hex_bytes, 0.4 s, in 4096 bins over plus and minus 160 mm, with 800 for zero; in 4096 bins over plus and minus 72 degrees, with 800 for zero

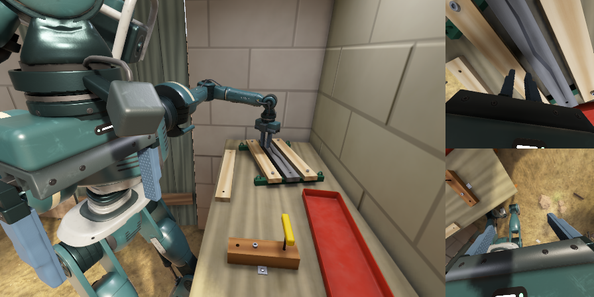R -116 161 171, 0 100 0, -42 0 -91, 110. L 209 404 946, -1 100 1, 74 1 -67, 21. Base. Camera 1322, 0 41 91, 100 0 0

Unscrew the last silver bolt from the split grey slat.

800800800800800800000CC752F7F58078028B9CF3800800800
